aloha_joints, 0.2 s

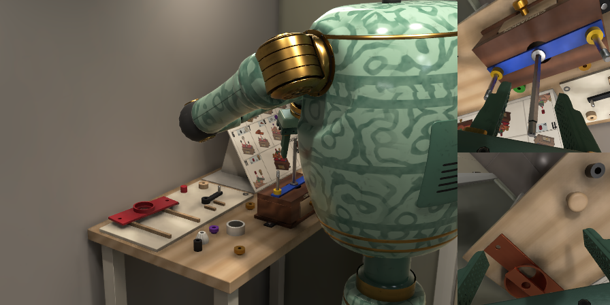R joints 58 58 -68 100 100 -100 79, 446 -332 111, 1 -1 -100, 14 99 0, 106. L joints 63 12 -82 117 86 -125 121, 365 -24 165, 33 -10 -94, 30 95 1, 50. Torso joints 396. Base. Camera -888 939 697, 81 -49 -32, -52 -85 0
[1.092, 0.216, -1.429, 2.041, 1.496, -2.185, 2.111, 0.46, 1.010, 1.009, -1.187, 1.746, 1.750, -1.753, 1.375, 0.96, 0.396, 0.000, 0.000, 0.000]

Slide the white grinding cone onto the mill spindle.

[1.122, 0.212, -1.418, 2.057, 1.551, -2.215, 2.144, 0.46, 1.009, 1.009, -1.187, 1.746, 1.749, -1.753, 1.374, 0.97, 0.396, 0.000, 0.000, 0.000]
